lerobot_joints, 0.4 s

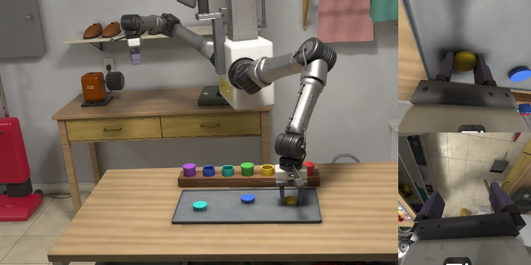R joints 125 51 -101 109 -64 98 -123, 453 -251 330, 0 0 -100, 0 -100 0, 94. L joints 47 124 -99 96 117 -44 31, 61 740 25, 0 0 -100, 96 -29 0, 44. Torso joints 340. Base. Camera 546 2113 763, -14 -93 -33, -98 18 -8
{"right_j1.pos": 125.0, "right_j2.pos": 50.8, "right_j3.pos": -101.4, "right_j4.pos": 108.5, "right_j5.pos": -64.2, "right_j6.pos": 98.4, "right_j7.pos": -122.6, "right_grip.pos": 100, "left_j1.pos": 46.5, "left_j2.pos": 124.2, "left_j3.pos": -99.5, "left_j4.pos": 96.1, "left_j5.pos": 116.8, "left_j6.pos": -43.9, "left_j7.pos": 31.5, "left_grip.pos": 47, "t1.pos": 340.4, "forward.pos": 0.0, "left.pos": 0.0, "turn_left.pos": 0.0}

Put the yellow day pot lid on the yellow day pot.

{"right_j1.pos": 125.0, "right_j2.pos": 50.8, "right_j3.pos": -101.4, "right_j4.pos": 108.5, "right_j5.pos": -64.2, "right_j6.pos": 98.3, "right_j7.pos": -122.6, "right_grip.pos": 100, "left_j1.pos": 46.4, "left_j2.pos": 124.4, "left_j3.pos": -99.2, "left_j4.pos": 96.3, "left_j5.pos": 116.8, "left_j6.pos": -44.1, "left_j7.pos": 31.6, "left_grip.pos": 41, "t1.pos": 340.4, "forward.pos": 0.2, "left.pos": 0.0, "turn_left.pos": 0.0}
